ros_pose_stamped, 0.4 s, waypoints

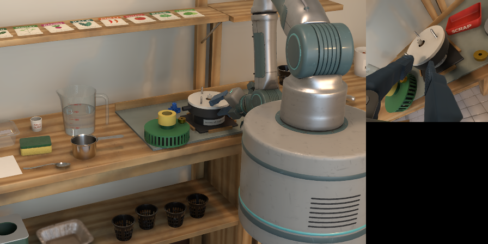R 553 106 91, 82 36 -44, -13 -63 -76, 31. Base. Camera -1252 515 867, 90 -14 -41, -15 -99 2
pose: {position: {x: 0.5526, y: 0.1057, z: 0.0908}, orientation: {x: -0.810, y: 0.253, z: -0.399, w: 0.347}}
gripper: {position: 0.0312}
base: {forward: 0.0000, left: 0.0000, turn_left: 0.000}

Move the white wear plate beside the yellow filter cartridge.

pose: {position: {x: 0.5592, y: 0.1080, z: 0.0903}, orientation: {x: -0.810, y: 0.253, z: -0.398, w: 0.347}}
base: {forward: -0.0002, left: 0.0000, turn_left: 0.000}
